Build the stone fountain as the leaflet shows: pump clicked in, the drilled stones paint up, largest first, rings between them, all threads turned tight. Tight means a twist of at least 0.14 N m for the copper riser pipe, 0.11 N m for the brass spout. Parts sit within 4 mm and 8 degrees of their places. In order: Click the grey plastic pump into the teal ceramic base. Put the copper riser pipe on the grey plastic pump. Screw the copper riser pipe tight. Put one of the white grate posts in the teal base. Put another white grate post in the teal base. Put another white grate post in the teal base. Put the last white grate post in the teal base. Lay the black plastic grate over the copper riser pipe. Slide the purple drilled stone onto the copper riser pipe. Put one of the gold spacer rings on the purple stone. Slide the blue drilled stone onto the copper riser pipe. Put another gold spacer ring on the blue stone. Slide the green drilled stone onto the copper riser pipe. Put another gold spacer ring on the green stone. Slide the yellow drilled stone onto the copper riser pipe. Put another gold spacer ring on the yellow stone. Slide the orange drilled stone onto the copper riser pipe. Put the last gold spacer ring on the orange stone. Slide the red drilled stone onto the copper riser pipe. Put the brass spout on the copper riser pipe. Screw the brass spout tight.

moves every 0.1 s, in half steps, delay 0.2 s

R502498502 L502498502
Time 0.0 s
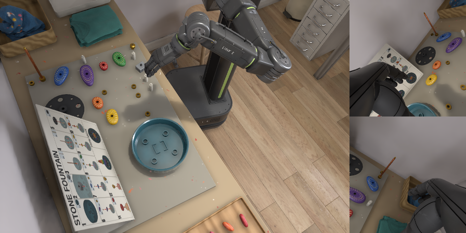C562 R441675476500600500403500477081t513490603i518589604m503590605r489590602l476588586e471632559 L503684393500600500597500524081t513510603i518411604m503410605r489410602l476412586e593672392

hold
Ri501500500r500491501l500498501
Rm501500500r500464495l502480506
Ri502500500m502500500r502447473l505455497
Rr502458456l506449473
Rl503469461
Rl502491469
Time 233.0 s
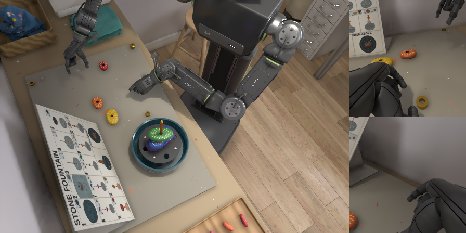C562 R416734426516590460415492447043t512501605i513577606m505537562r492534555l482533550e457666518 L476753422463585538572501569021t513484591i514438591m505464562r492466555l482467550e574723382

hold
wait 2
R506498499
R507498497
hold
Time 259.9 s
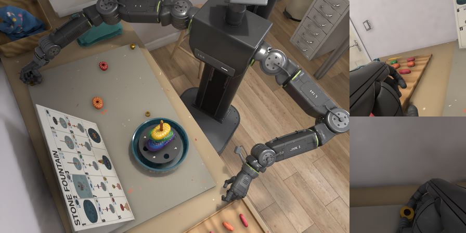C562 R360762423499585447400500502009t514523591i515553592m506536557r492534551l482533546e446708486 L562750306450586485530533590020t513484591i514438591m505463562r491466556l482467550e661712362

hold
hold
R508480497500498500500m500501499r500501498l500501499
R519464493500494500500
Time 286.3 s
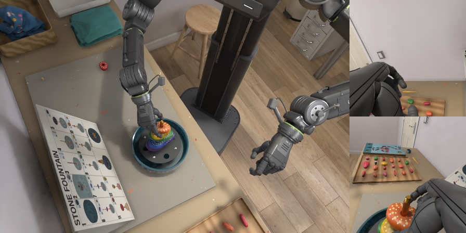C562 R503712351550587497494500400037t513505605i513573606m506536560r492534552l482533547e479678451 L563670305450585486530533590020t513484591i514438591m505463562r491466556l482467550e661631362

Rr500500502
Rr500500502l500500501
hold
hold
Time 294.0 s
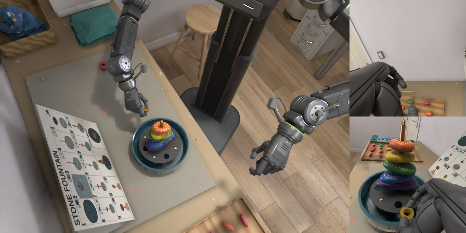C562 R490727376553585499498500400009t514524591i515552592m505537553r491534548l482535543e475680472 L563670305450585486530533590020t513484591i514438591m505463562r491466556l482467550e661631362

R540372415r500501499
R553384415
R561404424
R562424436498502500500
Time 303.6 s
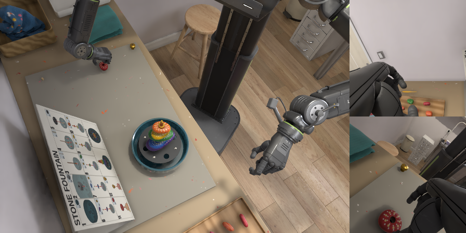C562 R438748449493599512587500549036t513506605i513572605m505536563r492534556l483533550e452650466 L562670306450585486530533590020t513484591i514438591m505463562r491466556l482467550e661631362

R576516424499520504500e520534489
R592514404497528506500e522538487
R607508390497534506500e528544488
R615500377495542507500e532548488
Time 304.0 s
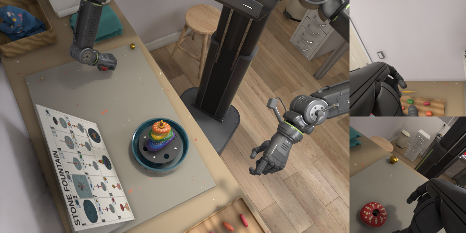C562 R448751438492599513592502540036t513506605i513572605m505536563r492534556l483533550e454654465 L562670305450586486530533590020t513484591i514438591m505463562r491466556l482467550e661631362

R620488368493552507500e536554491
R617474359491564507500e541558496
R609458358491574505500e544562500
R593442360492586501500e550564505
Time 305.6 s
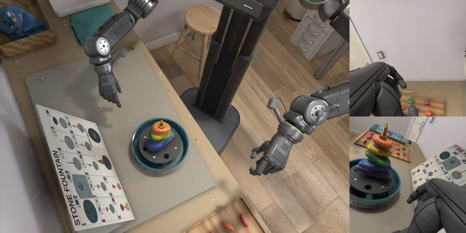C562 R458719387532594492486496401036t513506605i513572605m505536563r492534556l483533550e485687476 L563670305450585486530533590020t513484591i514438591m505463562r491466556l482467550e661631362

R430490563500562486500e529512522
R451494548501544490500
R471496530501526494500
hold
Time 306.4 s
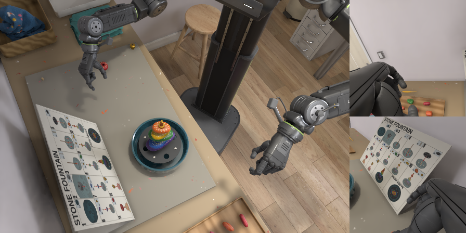C562 R444716398536591477445500416036t513506605i513572605m505536563r492534556l483533550e491689481 L563670305450585486530533590020t513484591i514438591m505463562r491466556l482467550e661631362

R495520538500508502500e502498545
R492540568499522506500e527502566
R493558594501536508500e560510575
R494570616502550512500e592516574
R494574630508562517500e616518563
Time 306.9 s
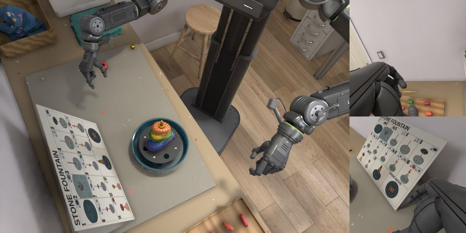C562 R443720404532591475439499420036t513506605i513572605m505536563r492534556l483533550e495690490 L562670305450585486530533590020t513484591i514438591m505463562r491466556l482467550e661631362

R493572636514570518500e618512553
R491568636520574517500e606502548
R489564636524576514500e585496540
R485558633527576510500e562494531
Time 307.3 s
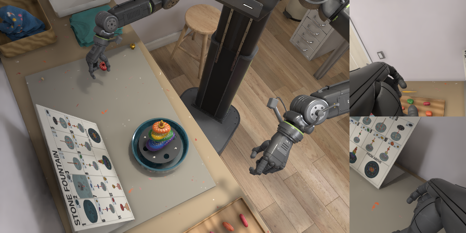C562 R441733427513595471414496449036t513506605i513572605m505536563r492534556l483533550e512692499 L563670305450585486530533590020t513484591i514438591m505463562r491466556l482467550e661631362

R480550624526572504500e539494522
R479544608522566499500e516496512
R481546576516552498500e497498506
R486546544512536498500e488500500
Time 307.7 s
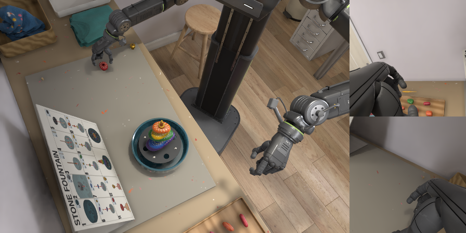C562 R438741445501598480402498481036t513506605i513572605m505536563r492534556l483533550e520691504 L563670305450585486530533590020t513484591i514438591m505463562r491466556l482467550e661631362

R491534521506520499500e486500496
Re492500497
R499506506502504500500
hold
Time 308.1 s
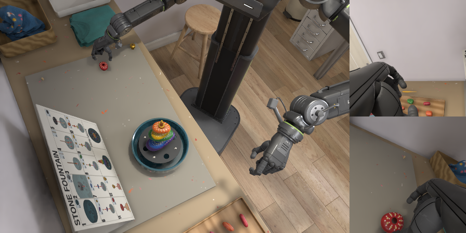C562 R435748452499599486400500501036t513506605i513572605m505536563r492534556l483533550e518690504 L562670305450585486530533590020t513484591i514438591m505463562r491466556l482467550e661631362

hold
hold
R496486501500490500500
R493474503500478500500
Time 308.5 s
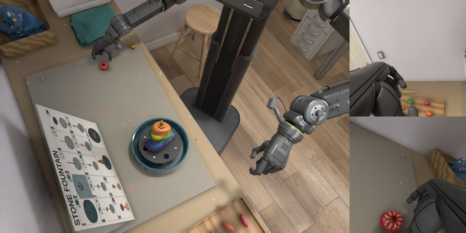C562 R436748453499599487400499502036t513506605i513572605m505536563r492534556l483533550e518690504 L563670305450585486530533590020t513484591i514438591m505463562r491466556l482467550e661631362

R490464503498462500500
R488466502498448500500
R488490502498440498500
R492516501498436498500
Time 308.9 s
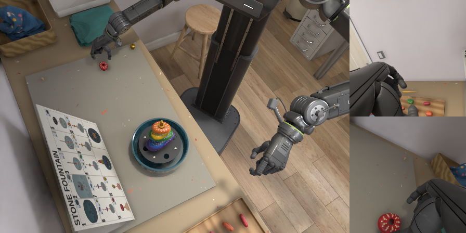C562 R434744453501599487401499485036t513506605i513572605m505536563r492534556l483533550e513687511 L563670305450585486530533590020t513484591i514438591m505463562r491466556l482467550e661631362

R500530502498444498500
R508530503500456500500
R509520505500472500500
hold
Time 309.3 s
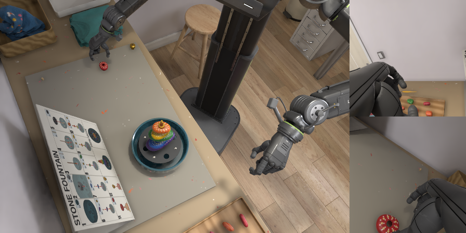C562 R434746452506599488409500457036t513506605i513572605m505536563r492534556l483533550e501679520 L562670305450585486530533590020t513484591i514438591m505463562r491466556l482467550e661631362

hold
hold
hold
hold
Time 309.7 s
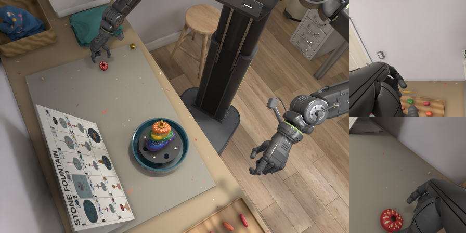C562 R435748453507599488414500450036t513506605i513572605m505536563r492534556l483533550e499677521 L563670306450585486530533590020t513484591i514438591m505463562r491466556l482467550e661631362

R500510498
R503522496498500500500
R503536494
R505542495t500502500i500498500
R505544497t500504500i500496500
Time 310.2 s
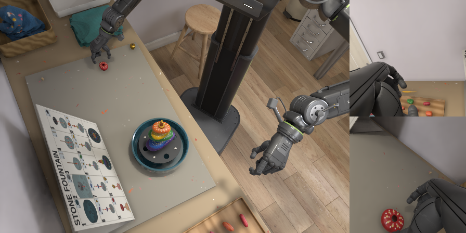C562 R435751452507599488414500449036t513506605i513572605m505536563r492534556l483533550e498678520 L562670305450585486530533590020t513484591i514438591m505463562r491466556l482467550e661631362

R505538497t500504500i500496500
R502526498t500504500i500495500
Rt500504500i500495500
Ri500495500
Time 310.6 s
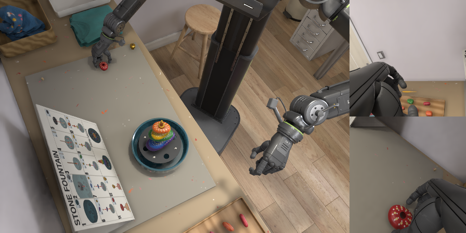C562 R435757451507599488414500449031t513509605i513569605m505536563r492534556l483533550e499680517 L562670305450585486530533590020t513484591i514438591m505463562r491466556l482467550e661631362

Rt500504500i500495500
Rt500504500i500495500
Rt500504500i500494500
Rt500501500i500499500
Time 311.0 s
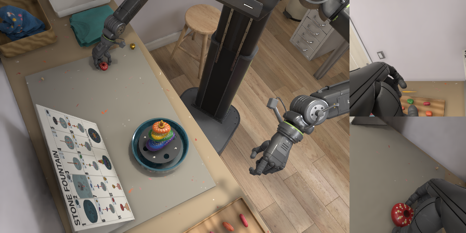C562 R435758451507599488414500449024t513513605i513563606m505536563r492534556l483533550e499680516 L563670305450585486530533590020t513484591i514438591m505463562r491466556l482467550e661631362

Rt500507499i501493499m500500499r500500499l500500499
Rt501514497i502486496m500500497r500500497l500500498
Rt501519496i502481495
Ri502482495m500500497r500500497l500500498
Rt501519496i502481495m500500497l500500498
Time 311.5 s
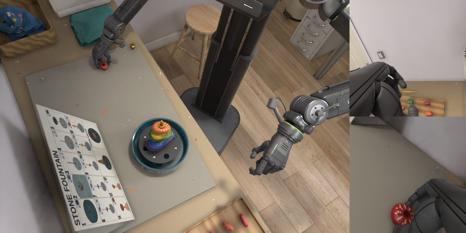C562 R435758451507599488414500449020t513516605i513560605m505536560r492534553l482533548e499680516 L562670305450585486530533590020t513484591i514438591m505463562r491466556l482467550e661631362

R502496502r500500498
R504480499500496500500m500500497r500500498l500500498
R509462491500490500500
R525442463500476500500i503482495m500500497r500500498l500501498
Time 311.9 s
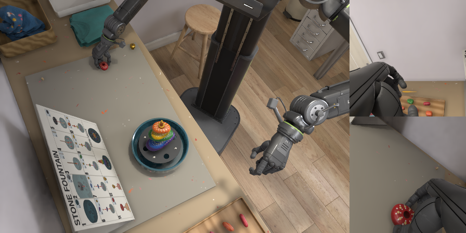C562 R436757451507599488414500449020t513515605i512560605m506537556r492533551l482533546e499680517 L562670305450585486530533590020t513484591i514438591m505463562r491466556l482467550e661631362

R546432432500462500500
R564424404500450500500
R577422388500444500500m500501499r500501498l500501498
R582418380498442498500
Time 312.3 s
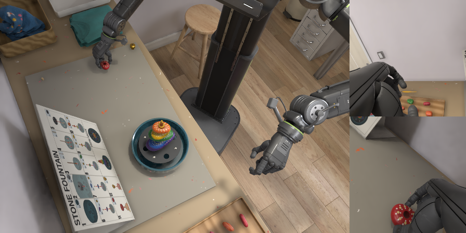C562 R441748442509599490424500435020t513516605i513560605m506536554r492533549l482534545e495677519 L562670306450585485530533590020t513484591i514438591m505463562r491466556l482467550e661631362

R584416377498440498500
R584412379498440498500
R584410379498440498500m500500499r499501499
R584408381500440498500
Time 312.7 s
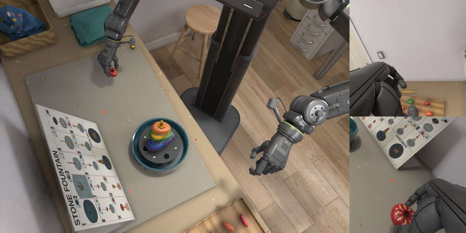C562 R455733420512599493451500413021t512516605i513560605m505537553r492534547l482535543e485675515 L562670305450585485530533590020t513484591i514438591m505463562r491466556l482467550e661631362

R586408381500440498500
R585408383500438500500
R588408381498438500500
R590410381498436498500
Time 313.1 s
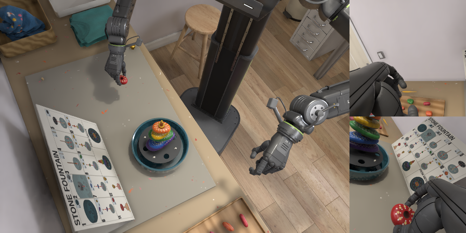C562 R469719401514599498482501402021t512516605i513560605m506537552r491535547l482535543e475675502 L562670305450586485530533590020t513484591i514438591m505463562r491466556l482467550e661631362

R590412380498436498500
R592414378498436498500t503519496r500501500e470488344
R592418376498438500500e463464337
R592422376498440500500e463444335
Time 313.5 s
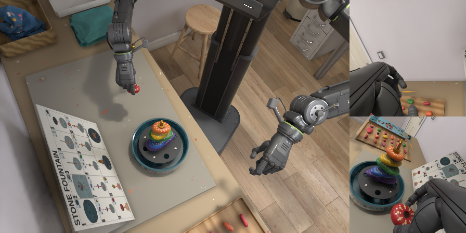C562 R481708385514599502512500401021t513516605i513560605m506537552r491535547l482535543e470676480 L562670305450586485530533590020t513484591i514438591m505463562r491466556l482467550e661631362

R588428377500444500500e473430335
R584438381500448500500e495432340
R576452390498454500500e511434352
R561474410498462500500e519446383
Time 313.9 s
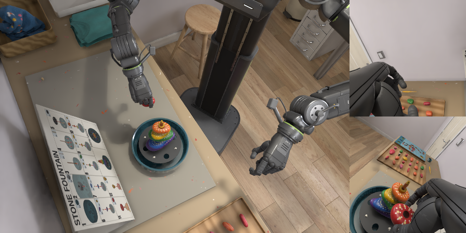C562 R495697365513599507542501409021t514516605i513560605m506537552r491536547l482535543e465667454 L563670305450586485530533590020t513484591i514438591m505463562r491466556l482467550e661631362

R544492436498472500500e522462414
R525502463498482500500
hold
hold
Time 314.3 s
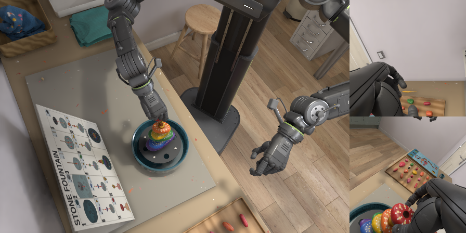C562 R503694352512599509558501418021t514516605i513560605m506537552r491536547l482535543e468660439 L563670305450585486530533590020t513484591i514438591m505463562r491466556l482467550e661631362

hold
hold
hold
R502504500
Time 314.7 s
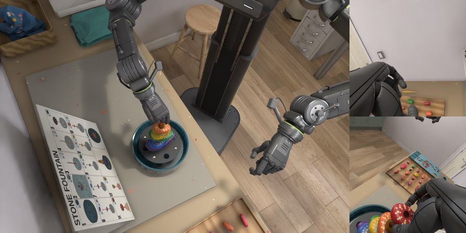C562 R504695352512599509559500419021t514516605i513560605m506537552r491536547l482535543e469660438 L563670305450585486530533590020t513484591i514438591m505463562r491466556l482467550e661631362

R502510500500500502500
R502518502
R501522504
R501528504
R499532504
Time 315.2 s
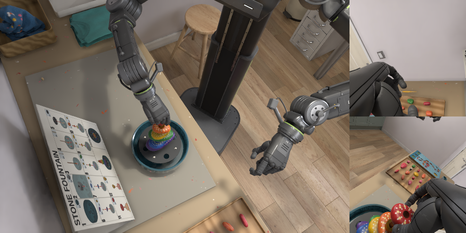C562 R504697351511599509559501419021t514516605i513560605m506537552r491536547l482535543e470660438 L563670305450585486530533590020t513484591i514438591m505463562r491466556l482467550e661631362

R499536504
R499536504500498500500t500515497i501486497
R500526502t500505499i500495499
R500516502498500500500t500499500i500501500
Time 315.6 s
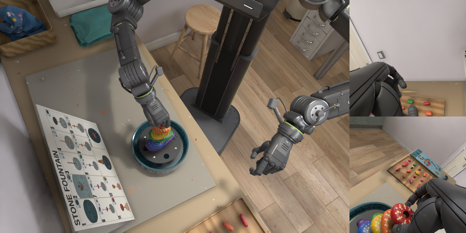C562 R504702351511599509559501419021t514516605i513560605m506537552r491536547l482535543e471662438 L563670305450585486530533590020t513484591i514438591m505463562r491466556l482467550e661631362

Rt500499500
R499498504t500498500i500502500
R497482504t500498500i500502500
R496468501t500495500i500506500m500500502r500499501l500500501
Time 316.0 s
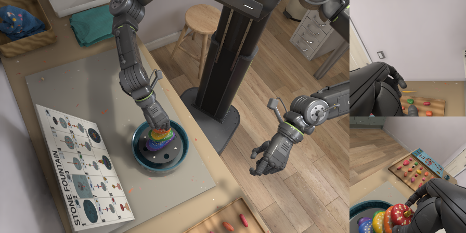C562 R504705351511599508559500419024t514513605i513562606m506537552r491536547l482535543e472663438 L563670305450585486530533590020t513484591i514438591m505463562r491466556l482467550e661631362

R494456499t500495500i500507500m500500505r500498503
R494454499i500506500r500499505l500498504
R496464499t499499500m500500505l501497504
Rm500500505r500500502l501499504
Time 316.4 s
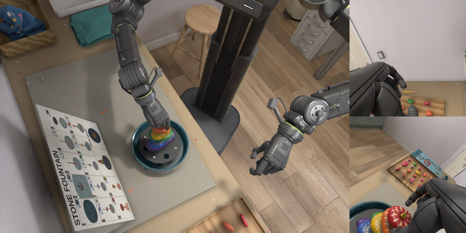C562 R504700351511599508559500419031t513509605i513568606m506537556r492534549l481535544e470661438 L563670305450585486530533590020t513484591i514438591m505463562r491466556l482467550e661631362

Rm500499504r500500502l501500503
hold
Rm500500501r500500502
Rr500500502l500500501
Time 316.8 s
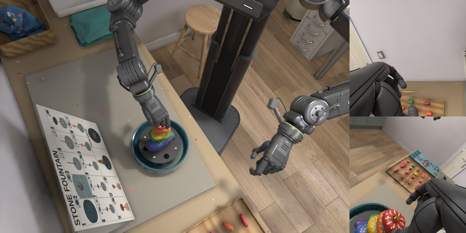C562 R504697351511599508559500419032t513508605i513570606m506536562r492534553l482533549e470660437 L563670305450585486530533590020t513484591i514438591m505463562r491466556l482467550e661631362

hold
hold
R497498504
R497498506
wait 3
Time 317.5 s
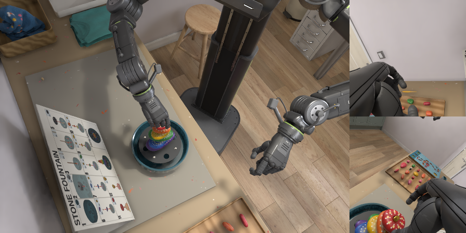C562 R503697351511599508559500419033t513508605i513570606m506537562r492534555l482533550e470660438 L563670305450585486530533590020t513484591i514438591m505463562r491466556l482467550e661631362

hold
Ri500501500m500500501
Rt500496500i501506500m499501510
Rt500489500i504513500m499508527
Rt500484499i505515499m499531539
Rt500485498i505510499m501550531
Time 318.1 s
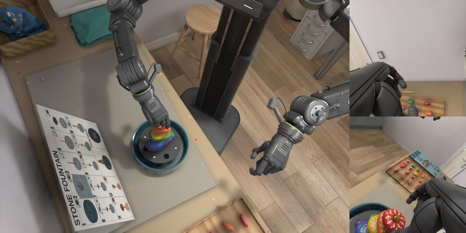C562 R503697351511599508559500419040t513504605i514577606m504537575r492534555l482533550e470660438 L563670305450585486530533590020t513484591i514438591m505463562r491466556l482467550e661631362

Ri504507499m501538515
Rm501524501
Rm500510499
hold
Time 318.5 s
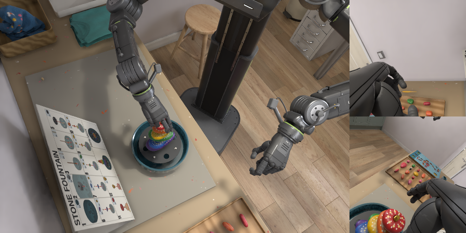C562 R503697351511599508559500419081t512490603i520589604m505584606r492534555l482533550e470660438 L563670305450585486530533590020t513484591i514438591m505463562r491466556l482467550e661631362

Rm500502500
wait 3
R501500522500490500500t500511501i500494500m500494500
R503500547500478500500t500516501i500489500m500489500
R507498580500462502500t500515501i500488500m500488500e468492540
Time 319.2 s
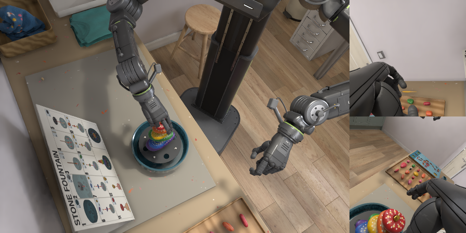C562 R503697351511599508560500420081t513492604i520586605m505588605r492534555l482533550e470660438 L563670305450585486530533590020t513484591i514438591m505463562r491466556l482467550e661631362

R507496610500452502500t500513500i500488500m500488500e452480556
R501502635499444504500t500506500i500494500m500488500e437466574
R490512652499442504500t500505500i500495500m500495500e439470590
R477526658499442504500i500496500m500495500e441466599
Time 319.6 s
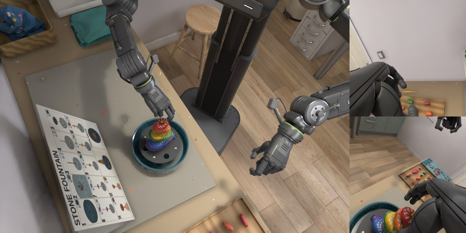C562 R504697366507599509577501436050t513509604i520571605m505572605r492534555l482533550e463658446 L563670305450585486530533590020t513484591i514438591m505463562r491466556l482467550e661631362

R465538661497446504500t500504500i500497500m500499500e451468606
R457548660497448506500t500501500m500498500
R451554657497448506500t500504500i500497500m500497500
R450558654497448506500t500499500i500499500m500499500
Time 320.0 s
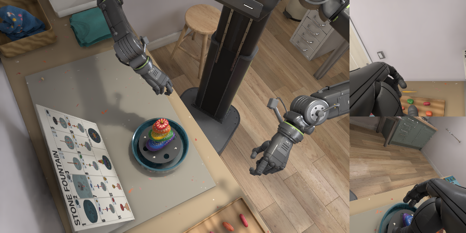C562 R499703393500600508593503465043t513512604i520568605m505568605r492534555l482533550e454653464 L563670305450585486530533590020t513484591i514438591m505463562r491466556l482467550e661631362

R448560654495446505500
R450562654493444503500
R452564655493440503500
R454564653493436503500
